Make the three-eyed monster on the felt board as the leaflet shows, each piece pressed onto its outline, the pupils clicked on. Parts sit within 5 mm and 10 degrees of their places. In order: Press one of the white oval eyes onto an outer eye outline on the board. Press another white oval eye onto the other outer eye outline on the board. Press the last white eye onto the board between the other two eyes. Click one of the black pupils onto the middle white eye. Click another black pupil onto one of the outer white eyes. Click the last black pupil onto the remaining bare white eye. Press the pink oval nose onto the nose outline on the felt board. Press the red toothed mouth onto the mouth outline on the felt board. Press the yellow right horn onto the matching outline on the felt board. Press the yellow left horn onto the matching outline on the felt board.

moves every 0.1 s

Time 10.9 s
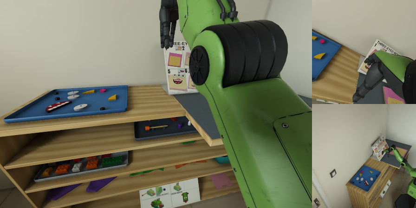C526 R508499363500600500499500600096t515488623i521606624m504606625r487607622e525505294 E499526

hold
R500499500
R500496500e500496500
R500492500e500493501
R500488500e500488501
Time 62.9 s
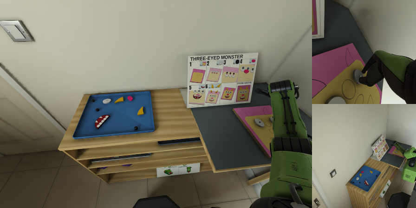C546 R662626346512594468594500535005t515532625i516561626m506544575r490540565e603590285 E493546

R500503500500500500500
R500507499
R501511498
R502513498
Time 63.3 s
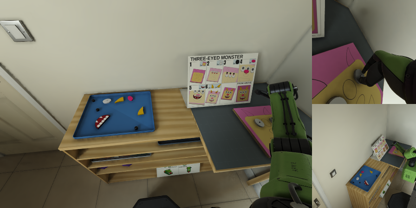C546 R662627346513594469594499535005t515532624i515561625m506544575r490540565e603590285 E493546

R503514498
R503514498i500501500
hold
Rt501500500
R503513498t501496500i499506500
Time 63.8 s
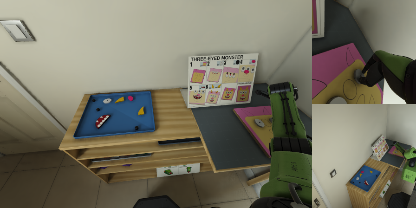C546 R663628346512594469594499535005t514532624i515561625m506544575r490540565e604590285 E493546

R501505499t501485500i499516500
R500495500t502474499i500528499
R499485501t502466499i500528499
R497476500t500483500i500512500
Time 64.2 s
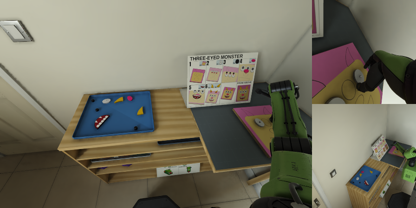C546 R661625345512594468594500535042t516508624i515587625m506544575r490540565e602589285 E493546

R492472497500498495500t499497501i500501501
R488472495500497491500t499505501i500496501
R484478492500496489500
R480484489500495488500
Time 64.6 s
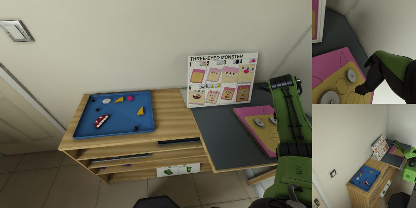C546 R658615344523592469592490538045t515506625i515587625m506544575r490540565e606590280 E493546

R477490485500494487500t500501500
R476494483501493486500
R474497480501492486500
R473498478501491486500
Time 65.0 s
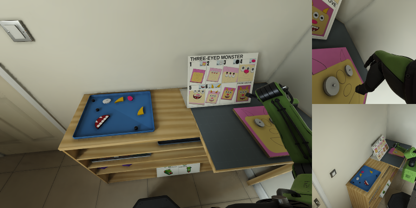C546 R649611337544586474584472547044t515507625i515587625m506544575r490540565e612592266 E493546

R472498475501491487500
R471498474502490487500
R471498473502490488500
R472499473501490489500
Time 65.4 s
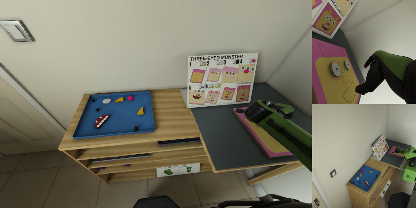C546 R638610327563576484569456557044t515507625i515587625m506544575r490540565e620582252 E493546

R474500475500490491500
R476500478500491492500
R481500483500493494500
R487500488499496496500
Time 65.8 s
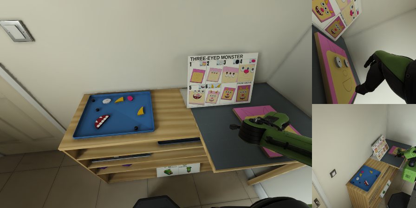C546 R629610318573568494555448565044t515507625i515587625m506544575r490540565e625564251 E493546

R493500494499498498500
hold
hold
hold
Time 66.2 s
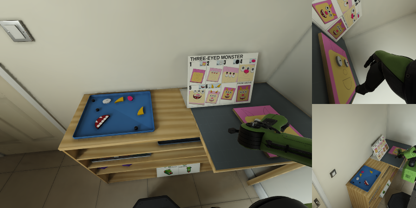C546 R627610317574567495552447567044t515507625i515587625m506544575r490540565e625561252 E493546

B500500502
B500500507
B500500516
B500500526
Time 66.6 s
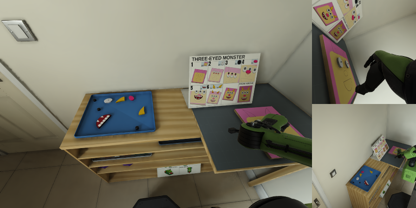C546 R627610317574567494552447567044t515507625i515587625m506544575r490540565e625562253 E493546

R499500501500500500500 B500500535
B500500544
B500500551
B500500558
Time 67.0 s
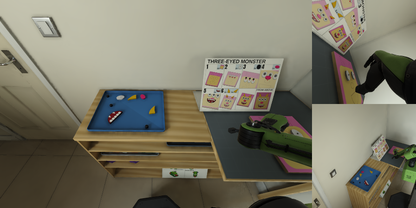C546 R627610317574567495552447567044t515507625i515587625m506544575r490540565e625562252 E493546

R499500500500500500500 B500500564
B500500571
B500500576
R500499501 B500500580
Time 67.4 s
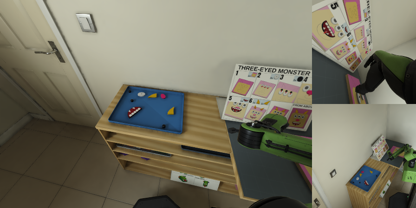C546 R627610317574567495553447567044t515507625i515587625m506544575r490540565e625562252 E493546

B500500583
B500500586
R499500500 B500500587
B500500588
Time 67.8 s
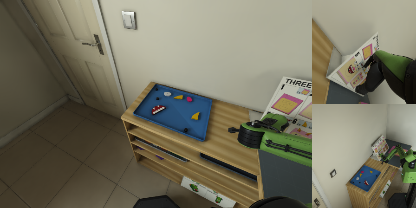C546 R627610317574567495553447567044t515507625i515587625m506544575r490540565e623562256 E493546

B500500588
B500500587
B500500584
B500500580
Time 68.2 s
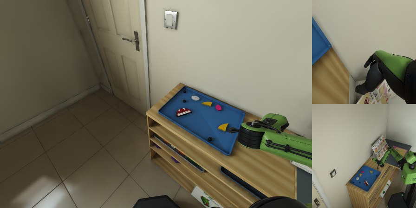C546 R627610317574567495553448567044t515507625i515587625m506544575r490540565e624562256 E493546

B500500576
B500500572
B500500565
B500500559
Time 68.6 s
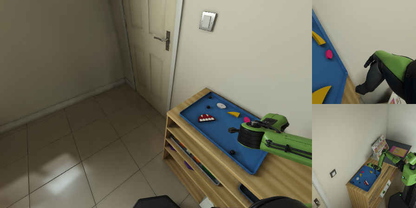C546 R627610317574567495553448567044t515507625i515587625m506544575r490540565e625562252 E493546

B500500552
R500500499 B500500544
B500500536
B500500527
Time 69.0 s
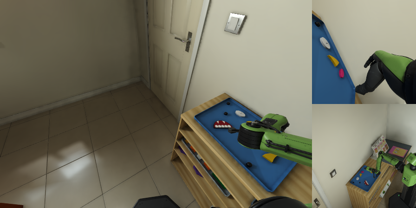C546 R627610317574567494553447567044t515507625i515587625m506544575r490540565e625562252 E493546

B500500518
R500500499 B500500509
hold
hold
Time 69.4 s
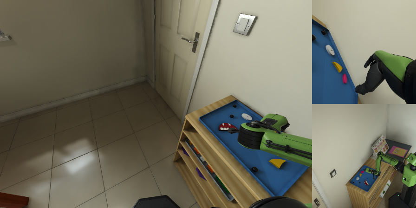C546 R627610317574567494553447567044t515507625i515587625m506544575r490540565e625562252 E493546

R500500500
R500500500500500500500
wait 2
R500501507499497500500
R500502516498493501500
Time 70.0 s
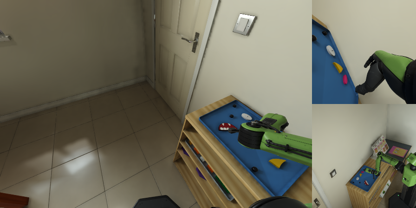C546 R627610319574567496551448569044t515507625i515587625m506544575r490540565e625561253 E493546

R501503527497488501500
R501504535497484501500
R501504539496482501500
R501505540496481502500
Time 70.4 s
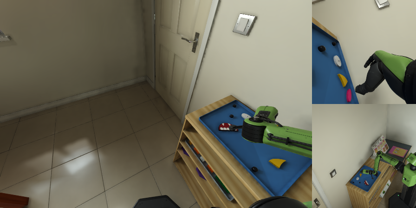C546 R628612333573568508535453581044t515507625i515587625m506544575r490540565e625557255 E493546

R501504540496481502500
R501504540496480502500
R501503538496481502500
R501502536496481503500
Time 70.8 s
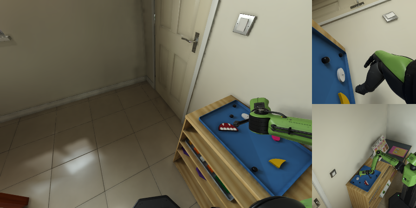C546 R629614349567571522514459590044t515507625i515587625m506544575r490540565e624550259 E493546

R502501533495481503500
R502500530495481503500
R502500526495482503500
R502500523495483503500
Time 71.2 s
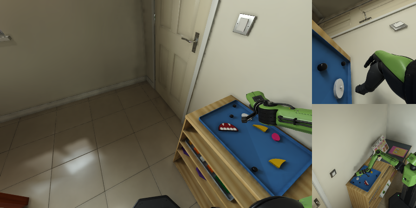C546 R629615361557576533491466594044t515507625i515587625m506544575r490540565e623546262 E493546

R503501519494483504500
R503500515494484504500
R503501511494484504500
R503501508493484504500
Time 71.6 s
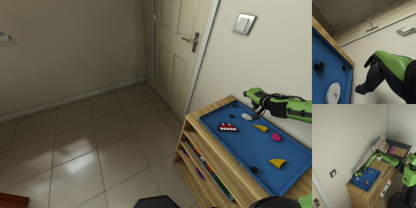C546 R630615366546580537474472592044t515507625i515587625m506544575r490540565e621542265 E493546

R503501504493484504500
R502501501492484505500
R502502496491485505500
R502503492491485505500
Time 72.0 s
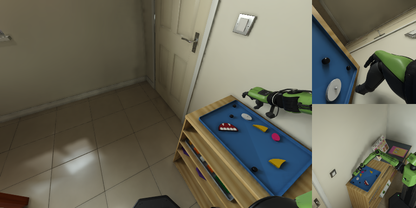C546 R631616367532587537455480587044t515507625i515587625m506544575r490540565e620539268 E493546

R501504488491484505500
R501506484490484505500
R501507481489484505500
R500506479490486504500
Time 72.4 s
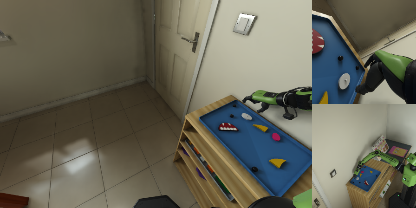C546 R631618359517594529436488576044t515507625i515587625m506544575r490540565e619539270 E493546

R499505481492489503500
R499504486494492502500
R499503492
R500501498498498501500
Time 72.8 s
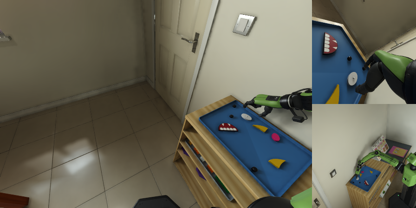C546 R630621354512596524429492570044t515507625i515587625m506544575r490540565e619540271 E493546

hold
hold
R499504500501502498500
R497511500501503497500
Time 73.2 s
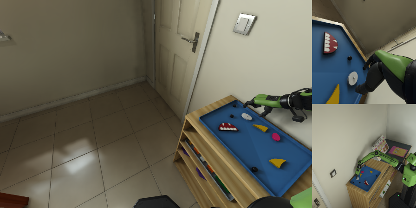C546 R630622354513596524430492571044t515507625i515587625m506544575r490540565e619540271 E493546

R496519500502504495500
R496523500503504493500
R497521500502505493500
R498516500501505493500
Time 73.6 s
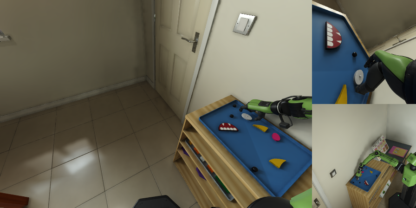C546 R629629354522594525433496574044t515507625i515587625m506544575r490540565e619542270 E493546

R498512500501504493500
R498509500501503494500
R499505500500502497500
hold
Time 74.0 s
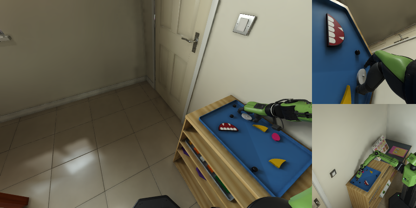C546 R629633355530592524437500577044t515506624i515587625m506544575r490540565e619542271 E493546

hold
R501501499t500503500i500496500
R501501498500499501500t500504500i500495500
hold
Rt501504500i501495500
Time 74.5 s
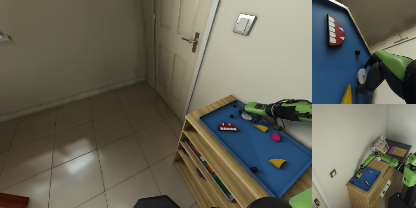C546 R629633354529592525436500577040t514508624i515583625m506544575r490540565e619542271 E493546

Rt501504500i501495500
Rt501504500i500495500
Rt501504500i500495500
Rt501504500i500495500
